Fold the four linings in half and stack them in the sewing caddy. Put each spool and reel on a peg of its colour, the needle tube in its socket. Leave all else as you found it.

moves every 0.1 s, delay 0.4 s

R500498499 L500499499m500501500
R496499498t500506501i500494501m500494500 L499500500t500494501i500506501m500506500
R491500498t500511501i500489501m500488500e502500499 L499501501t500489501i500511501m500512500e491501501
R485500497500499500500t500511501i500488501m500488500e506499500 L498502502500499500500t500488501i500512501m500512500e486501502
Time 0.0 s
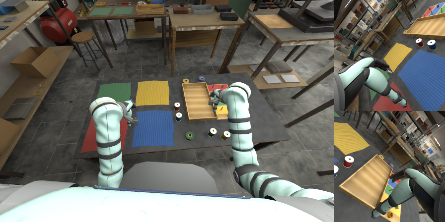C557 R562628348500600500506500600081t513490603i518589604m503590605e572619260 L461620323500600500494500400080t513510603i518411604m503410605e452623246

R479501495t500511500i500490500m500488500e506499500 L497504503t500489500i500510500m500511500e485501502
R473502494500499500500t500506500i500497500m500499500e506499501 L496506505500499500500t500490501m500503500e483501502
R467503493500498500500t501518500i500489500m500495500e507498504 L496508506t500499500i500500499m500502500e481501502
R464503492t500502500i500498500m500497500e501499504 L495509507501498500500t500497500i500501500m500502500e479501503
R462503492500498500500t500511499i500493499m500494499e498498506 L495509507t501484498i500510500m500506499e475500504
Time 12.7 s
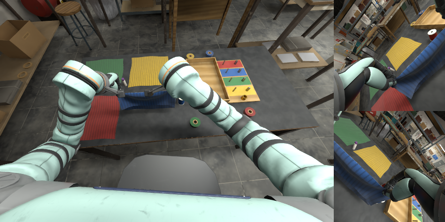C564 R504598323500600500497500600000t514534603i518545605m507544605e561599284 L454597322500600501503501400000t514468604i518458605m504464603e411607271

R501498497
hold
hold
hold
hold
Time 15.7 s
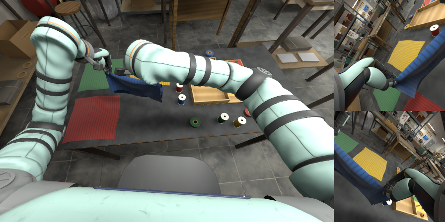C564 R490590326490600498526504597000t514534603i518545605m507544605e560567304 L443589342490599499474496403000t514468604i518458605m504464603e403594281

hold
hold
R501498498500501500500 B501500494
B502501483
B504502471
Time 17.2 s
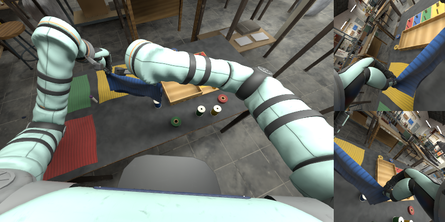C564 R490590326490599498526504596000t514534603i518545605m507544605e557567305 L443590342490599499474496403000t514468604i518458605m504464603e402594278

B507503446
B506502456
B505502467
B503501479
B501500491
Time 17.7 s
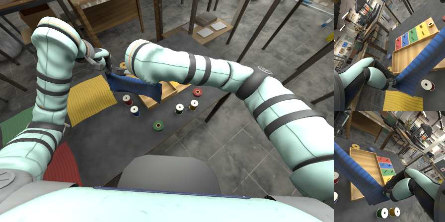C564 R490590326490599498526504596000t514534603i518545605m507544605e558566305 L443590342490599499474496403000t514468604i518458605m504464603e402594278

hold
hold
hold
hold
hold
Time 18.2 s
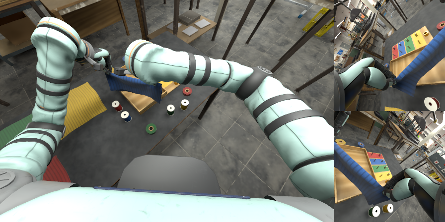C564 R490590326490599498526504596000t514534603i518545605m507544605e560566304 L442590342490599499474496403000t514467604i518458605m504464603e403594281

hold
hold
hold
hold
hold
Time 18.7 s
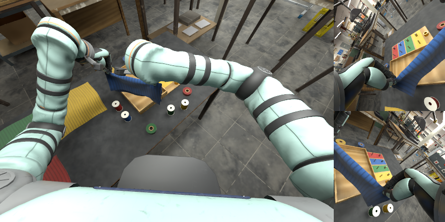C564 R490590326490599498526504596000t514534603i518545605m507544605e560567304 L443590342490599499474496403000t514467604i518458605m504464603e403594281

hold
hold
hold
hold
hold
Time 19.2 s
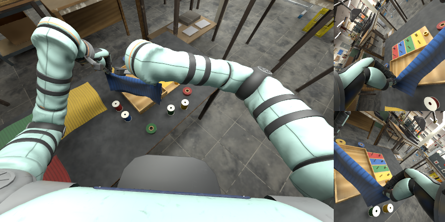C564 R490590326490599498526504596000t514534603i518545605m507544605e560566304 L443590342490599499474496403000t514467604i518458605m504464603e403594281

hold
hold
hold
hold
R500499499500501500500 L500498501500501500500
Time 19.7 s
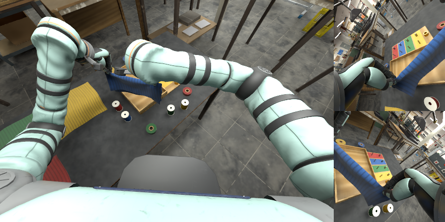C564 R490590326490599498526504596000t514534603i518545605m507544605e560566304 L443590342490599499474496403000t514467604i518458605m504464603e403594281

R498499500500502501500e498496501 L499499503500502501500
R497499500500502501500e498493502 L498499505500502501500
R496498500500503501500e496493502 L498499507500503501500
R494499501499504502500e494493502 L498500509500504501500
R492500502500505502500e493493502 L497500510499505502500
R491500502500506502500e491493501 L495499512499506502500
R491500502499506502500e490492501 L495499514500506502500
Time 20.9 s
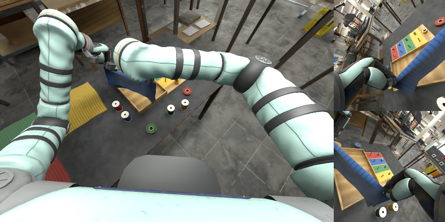C564 R484591328486599498538507592000t514534603i518545605m507544605e555559306 L439591351486599498463493407000t514467604i518458605m504464603e407594284

R489499503499506502500e487494499 L496500513500506503500
R489500503499506503500e488494499 L497500513500506503500
R489500503500506503500e488494498 L497500514500506502500
R489500503500506502500e486491498 L497500513500507502500
R489500503500507502500e486490497 L497500512500507502500
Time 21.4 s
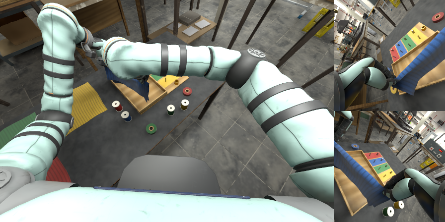C564 R477592331482598499548509587000t514534603i518545605m507544605e548555306 L436592359482598499452490413000t514467604i518458605m504464603e410592288

R489499504500506503500e486491497 L497499512500506502500
R490499504500505503500e487493497 L497499511500505502500
R492499502500504502500e489497497 L498499509500504502500
R495500501500503501500e492500497 L499500506500503502500
R498506499 L500505501
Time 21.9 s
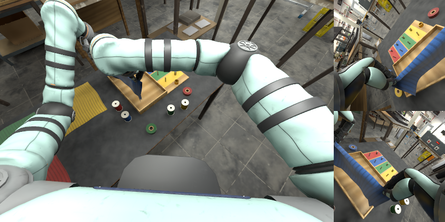C564 R470593333478598500558513580000t514534603i518545605m507544605e540549305 L434593367478598500442487420000t514467604i518458606m504464603e412588292

R500512498 L500511498
R500514497 L500514498
R500514497 L500515498
R500513498 L500513498
R500511498 L499511497
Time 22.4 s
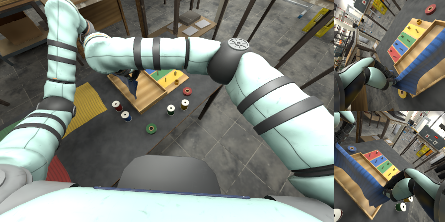C564 R466595335476597501563515576000t514534603i518545605m507544605e535548303 L432595372476597501437485424000t514467604i518458606m504464603e414586295

R500509498 L500508498
R501507498 L500506498
R501505498 L501505498
R501503498 L501503499
R501501498 L500501499
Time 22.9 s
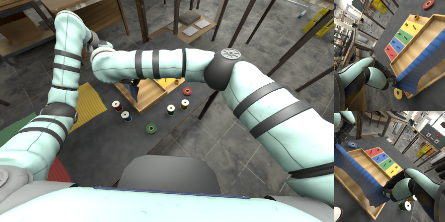C564 R465603334476597501563515576000t514534603i518545605m507544605e534553302 L432604371476597501437485424000t514467604i518458606m504464603e413590291

hold
hold
hold
hold
L501497499
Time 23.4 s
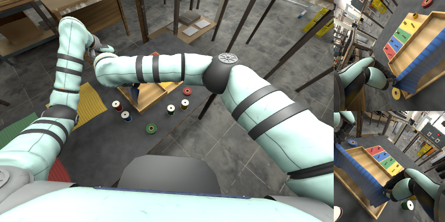C564 R465607334476597501563515576000t514534603i518545605m507544605e534555302 L431607371476597501437485424000t514467604i518458606m504464603e413591290

R502498499 L502497499
hold
hold
R501498499
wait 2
R502501499 L501500499
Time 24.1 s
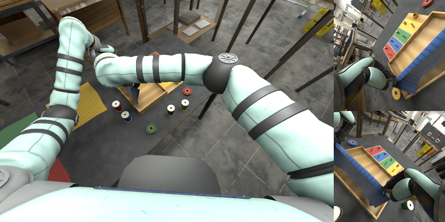C564 R465607334476597501563515576000t514534603i518545605m507544605e534555302 L432607371476597501437485424000t514467604i518458606m504464603e413591290

R503503500 L502503500
R505504502 L505504502
R507504504 L506503504
R508504505 L507503505
R508503505 L508504505
R508503505 L509504505
R507503505 L508502505
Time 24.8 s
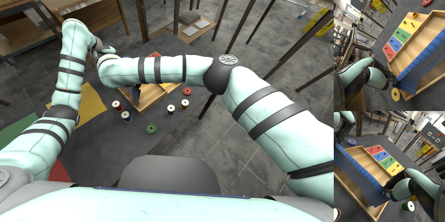C564 R467609335476597501563515576000t514534603i518545605m507544605e535556302 L433609372476597501437485424000t514467604i518458606m504464603e414592291

R506502503 L506501503
R505501502 L504501502
R503500501
L501499499
hold
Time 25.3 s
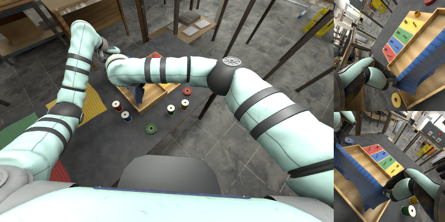C564 R470612339476597501563515576000t514534603i518545605m507544605e538558303 L437611376476597501437485424000t514467604i518458606m504464603e417591292

hold
hold
hold
L502498499
R504499500 L503499501
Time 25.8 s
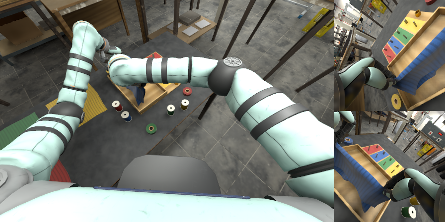C564 R471612339476597501563515576000t514534603i518545605m507544605e539558303 L437612376476597501437485424000t514467604i518458606m504464603e418591293

R506500503 L505500503
R507502505 L508501505
R509503505 L509502506
R510503506 L508502506
R509502506 L508502506
R508502506 L508501505
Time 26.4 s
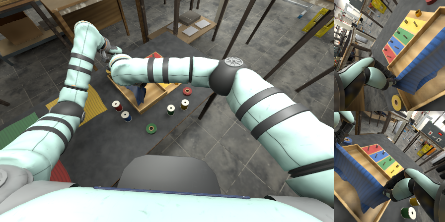C564 R472613340476597501563515576000t514534603i518545605m507544605e540559303 L438613377476597501437485424000t514467604i518458606m504464603e419591294

R507502505 L508501505
R506501503 L506501503
R504499501 L504499501
R503498500 L502498500
hold
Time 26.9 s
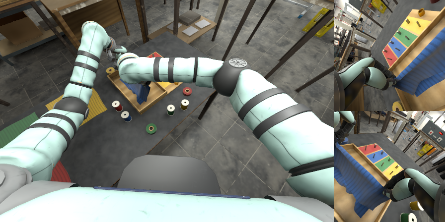C564 R476615344476597501563515576000t514534603i518545605m507544605e543560304 L442615381475597501437485424000t514467604i518458606m504464603e422589296

hold
hold
hold
hold
hold
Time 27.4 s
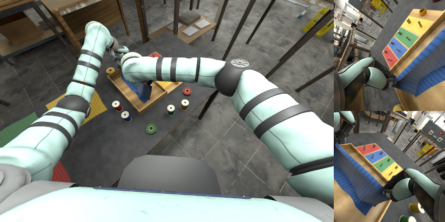C564 R478616346476597501563515576000t514534603i518545605m507544605e544560304 L444616382476597501437485424000t514467604i518458606m504464603e424588297

R499499497 L499498497
R497499495 L497498495
R495498493 L494498493
R493498491 L492498492
R492498490 L492498491
R492498490 L492498490
R492498490 L491499489
R492498490 L492498490
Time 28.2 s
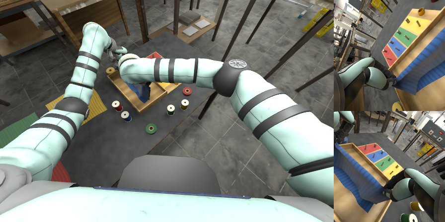C564 R475616344476597501563515576000t514534603i518545605m507544605e543561303 L442616381475597501437485424000t514467604i518458606m504464603e422589296

R493498492 L493498492e498505496
R495498494 L495498494
R497498495 L497499496
R499498497 L498498497
R500499498
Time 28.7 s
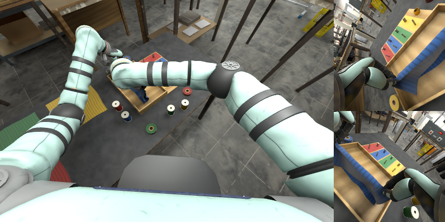C564 R471616339476597501563515576000t514534603i518545605m507544605e539561302 L437615376476597501437485424000t514467604i518458606m504464603e418592292

hold
hold
hold
hold
hold
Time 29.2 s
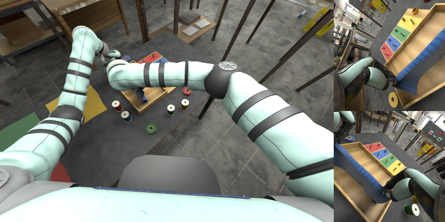C564 R469616338476597501563515576000t514534603i518545605m507544605e537560302 L435615374476597501437485424000t514467604i518458606m504464603e417593291

hold
hold
hold
hold
hold
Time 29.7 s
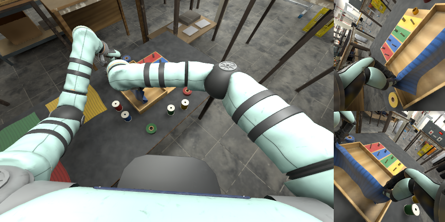C564 R469616338476597501563515576000t514534603i518545605m507544605e537560302 L435615375476597501437485424000t514467604i518458606m504464603e417593291

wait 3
R500495497 L500496498
R499492496 L498493496
R497489495 L496489494
R495487493 L495486493
R493485492 L493485492
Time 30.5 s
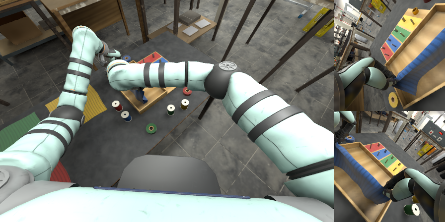C564 R469616338476597501563515576000t514534603i518545605m507544605e537560302 L435615375476597501437485424000t514467604i518458606m504464603e417593291

R492486491 L492486491
R492489491 L493488491
R494491492e492490499 L493491492
R496494493e494489499 L495494494
R497496495e495492499 L497497496
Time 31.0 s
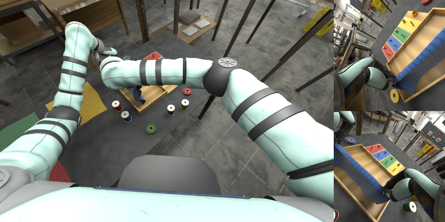C564 R466610335476597501563515576000t514534603i518545605m507544605e535557302 L432610372475597501437485424000t514467604i518458606m504464603e415593290

R499500497e497495499 L499499497
R501501499e498496500 L501501499
R503502500e500496500 L503502501
R505503502e501497501 L504503502
R506503504 L506503503
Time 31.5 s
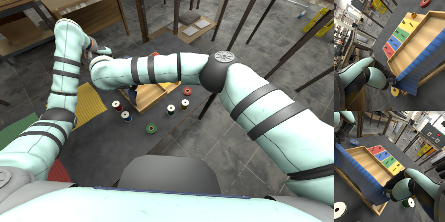C564 R463607332476597501563515576000t514534603i518545605m507544605e532553301 L429607369476597501437485424000t514467604i518458606m504464603e412593288

R508503505 L508503505
R510504506 L509503507
R511505507 L510505507
R511506508 L511506508
R512506509 L512505508
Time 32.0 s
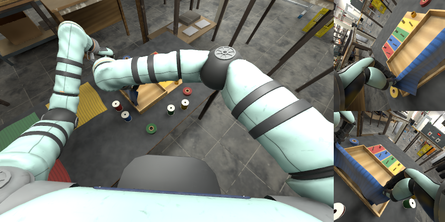C564 R464609333476597501563515576000t514534603i518545605m507544605e532551302 L430609370476597501437485424000t514467604i518458606m504464603e413593289

R511505508 L511505508
R510505507 L510504507
R509503506 L508503505
R506502503 L505502503
R503500501 L503500501
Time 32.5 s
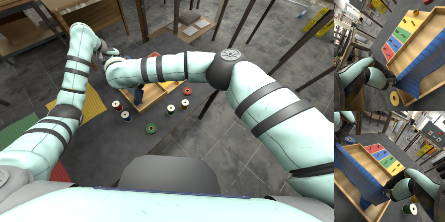C564 R469613338476597501563515576000t514534603i518545605m507544605e536553303 L436613375476597501437485424000t514467604i518458606m504464603e417592291

hold
L501498499
hold
hold
hold
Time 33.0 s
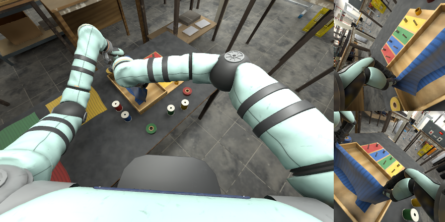C564 R472616341476597501563515576000t514534603i518545605m507544605e539555304 L439616378475597501437485424000t514467604i518458606m504464603e420591293

hold
R503498500 L502498500
R504498501 L503498501
R501498499 L501497499
R498498496 L498496496
R494498492 L494497493
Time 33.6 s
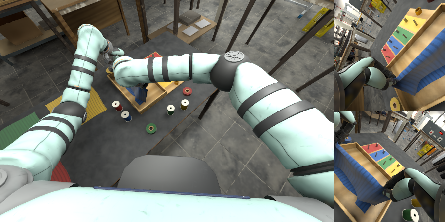C564 R472616341476597501563515576000t514534603i518545605m507544605e539555304 L439616378476597501437485424000t514467604i518458606m504464603e420591293

R492498490 L491498490
R490498489 L490499489
R490499489 L490499489
R492500490 L492500490
R494500492 L494500493
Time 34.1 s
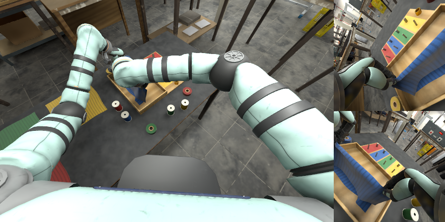C564 R471615340476597501563515576000t514534603i518545605m507544605e538555303 L438615377476597501437485424000t514467604i518458606m504464603e419592293

R497501495 L497502496
R500503498 L500502498
R503505501 L503504500
R506506502 L504506502
R508507504 L507507504
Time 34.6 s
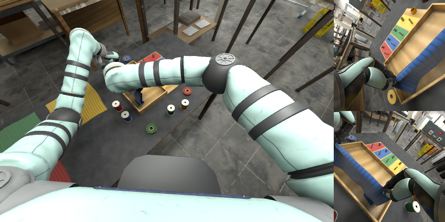C564 R466616335476597501563515576000t514534603i518545605m507544605e534555302 L433616372476597501437485424000t514467604i518458606m504464603e415594289

R509509506 L509508506
R510511507 L510510508
R511512508 L511512508
R512513509 L512513509
R513513510 L513513509
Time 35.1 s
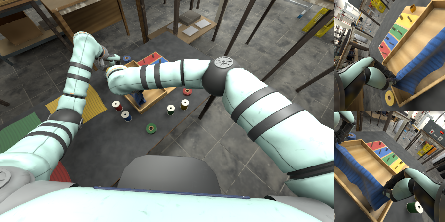C564 R468620337476597501563515576000t514534603i518545605m507544605e535557302 L434620373476597501437485424000t514467604i518458606m504464603e416595289

R513513509 L512513509
R513513509 L512512509
R512513509 L512512509
R511511508 L511511508
R511509508 L510509508
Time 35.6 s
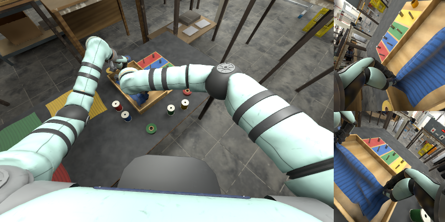C564 R473628342476597501563515576000t514534603i518545605m507544605e538562302 L440627379475597501437485424000t514467604i518458606m504464603e422594292

R510508507 L509507506
R508505505 L507504504
R506502502 L506503503
R503501500
hold
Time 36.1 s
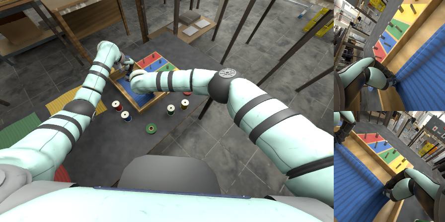C564 R479635347476597501563515576000t514534603i518545605m507544605e541566301 L446635384476597501437485424000t514467604i518458606m504464603e428591296

hold
hold
hold
Rt503526486i498481490m497490495 L501498499t503471484i496522488m501506496
R502499499t501512495i499494496m497498498 L501499499t501487494i499508496m500495500
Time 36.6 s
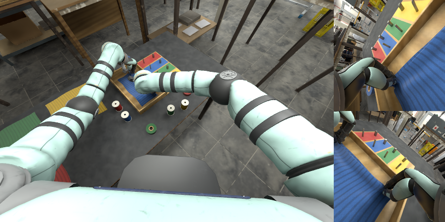C564 R481637349476597501563515576000t514534603i518545605m507544605e542567301 L448637386475597501437485424000t514467604i518458606m504464603e430590297

R502499500t499493500i500508500m498510500 L502499499t499506500i499490500m500483502
R502499500t499486501i500513500m499513500 L502499499t498514501i500484500m499479503
Rt499483502i500514501m499514501 Lt498516501i499483499m501482501
Rt500489502i500508501m499507501 Lt499510501i499490500m500491500
Rt500496500 Li499497500
hold
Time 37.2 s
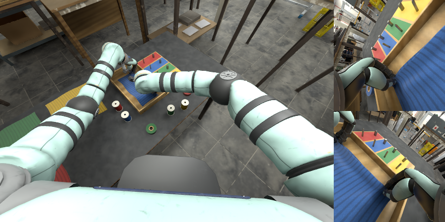C564 R482638350476597501563515576004t513533603i518549604m504550604e542567301 L448638386476597501437485424001t514468603i518453605m503454604e430590298

R501497499t500501500i500499500 L501496499
R501495499 L501494499t500499500
R502492500 L501492499
R502489499 L502489499
R501484498 L501484499
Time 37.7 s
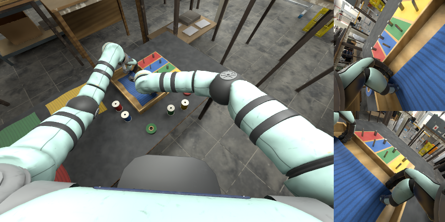C564 R482638350476597501563515576027t513519604i518559606m503559605e542568301 L448638386476597501437485424027t512481605i518441605m503441605e430590298

R500480499 L500479498
R499475498 L499475497
R498472496e501483505 L498471496
R497470495 L497469495
R496470494 L496470494
